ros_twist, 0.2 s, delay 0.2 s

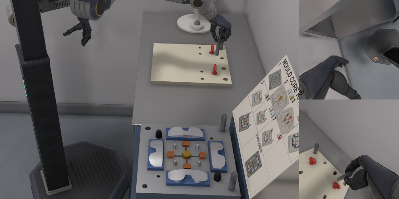R 658 -181 182, 0 0 -100, 97 -23 0, 7, tips 16 35 124, 23 58 125, 6 57 125, -10 41 57, -22 41 52. L 116 258 63, -67 14 -73, -75 -9 66, 96, tips 15 12 123, 21 -106 124, 4 -106 125, -13 -107 122, -28 -104 102. Base. Camera -243 -1524 1087, 31 72 -62, 92 -39 1

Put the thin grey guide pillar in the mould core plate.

right_twist: {linear: {x: -0.171, y: -0.165, z: 0.002}, angular: {x: -0.03, y: 0.02, z: -0.68}}
right_gripper: {position: 0.000}
right_thumb: {thumb_x: 0.000, thumb_y: 0.000, thumb_z: 0.000}
right_index: {index_x: 0.000, index_y: 0.000, index_z: 0.000}
right_middle: {middle_x: 0.000, middle_y: 0.000, middle_z: 0.000}
right_ring: {ring_x: 0.000, ring_y: 0.000, ring_z: 0.000}
right_little: {little_x: 0.000, little_y: 0.000, little_z: 0.000}
left_twist: {linear: {x: 0.000, y: 0.000, z: 0.000}, angular: {x: 0.00, y: 0.00, z: 0.00}}
left_gripper: {position: 0.096}
left_thumb: {thumb_x: 0.000, thumb_y: 0.000, thumb_z: 0.000}
left_index: {index_x: 0.000, index_y: 0.000, index_z: 0.000}
left_middle: {middle_x: 0.000, middle_y: 0.000, middle_z: 0.000}
left_ring: {ring_x: 0.000, ring_y: 0.000, ring_z: 0.000}
left_little: {little_x: 0.000, little_y: 0.000, little_z: 0.000}
cmd_vel: {linear: {x: 0.000, y: 0.000}, angular: {z: 0.00}}
